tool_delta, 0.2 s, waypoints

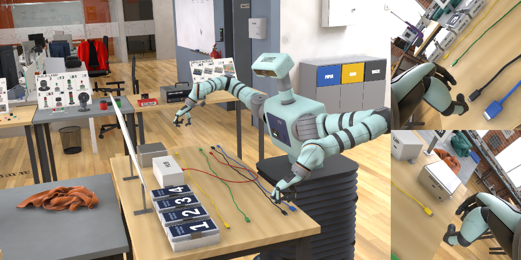R -95 565 2010, 0 100 0, -96 0 -28, 14, tips 14 21 90, 14 58 91, 5 37 63. L 271 652 1275, 0 100 0, 96 0 28, 13, tips 14 -21 91, 14 -57 92, 6 -36 62. Base. Camera 696, -2 28 96, 100 5 0

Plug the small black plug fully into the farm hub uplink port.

R500500500500500500499t500499500i500500500m500500500 L510504523500500500498t500498500i500502500m500500500 B501500500
